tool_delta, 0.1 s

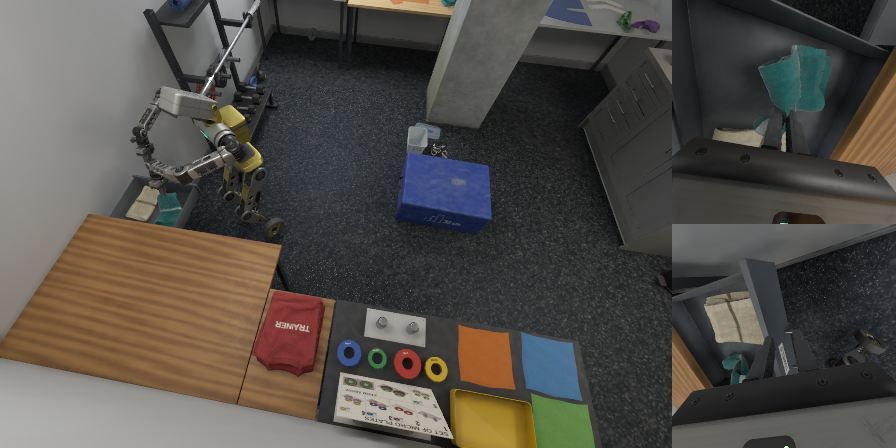R -1200 1509 1284, -11 93 -36, 14 38 92, 26. L -1042 1525 1044, -6 94 -34, -16 -35 -92, 7. Base. Camera 2361, 2 87 49, 100 -2 0

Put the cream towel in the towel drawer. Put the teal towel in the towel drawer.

R500500500 L500482507505500500497 B500500500
